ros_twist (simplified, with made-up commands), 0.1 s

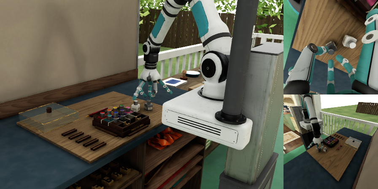R 498 -176 94, 0 0 -100, 93 -36 0, 32, tips 0 -24 146, 112 -36 129, 14 19 147, -14 19 146, -112 -36 130. Base. Camera -302 942 560, 57 -76 -32, -79 -61 4

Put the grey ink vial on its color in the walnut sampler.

twist: {linear: {x: 0.008, y: 0.001, z: -0.040}, angular: {x: 0.00, y: 0.00, z: 0.00}}
gripper: {position: 0.032}
thumb: {thumb_x: 0.000, thumb_y: 0.000, thumb_z: 0.000}
index: {index_x: 0.000, index_y: 0.000, index_z: 0.000}
middle: {middle_x: 0.000, middle_y: 0.000, middle_z: 0.000}
ring: {ring_x: 0.000, ring_y: 0.000, ring_z: 0.000}
little: {little_x: 0.000, little_y: 0.000, little_z: 0.000}
cmd_vel: {linear: {x: 0.000, y: 0.000}, angular: {z: 0.00}}
